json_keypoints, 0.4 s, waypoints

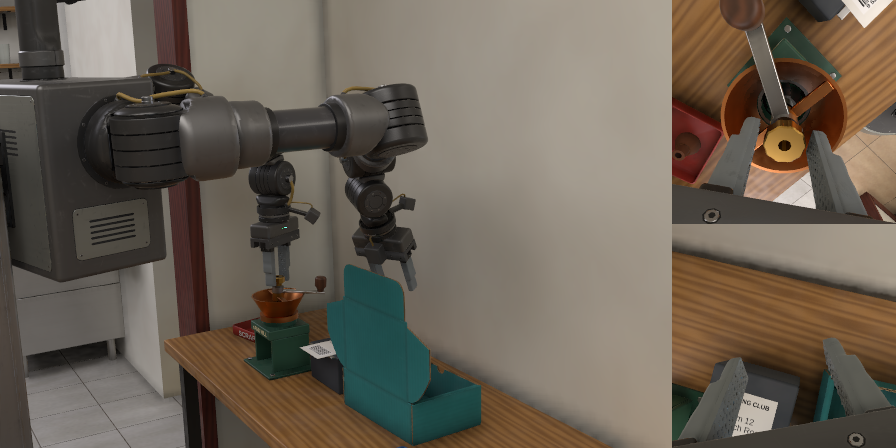R 668 -134 199, 41 9 -91, 20 -98 0, 60. L 558 97 191, 0 0 -100, -96 -27 0, 38. Base. Camera -558 -1293 664, 67 72 -20, 73 -68 -4
{"right": {"points": [618.3, -144.9, 307.7, 659.8, -95.0, 199.0, 676.3, -173.6, 198.9]}, "left": {"points": [557.8, 97.0, 311.2, 529.6, 88.9, 191.3, 585.4, 104.8, 191.2]}, "base": [0.0, 0.0, 0.000]}

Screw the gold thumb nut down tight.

{"right": {"points": [618.4, -144.9, 307.6, 659.9, -95.1, 198.9, 676.3, -173.6, 198.8]}, "left": {"points": [557.6, 96.7, 311.0, 546.9, 69.7, 191.0, 568.3, 123.7, 191.0]}}
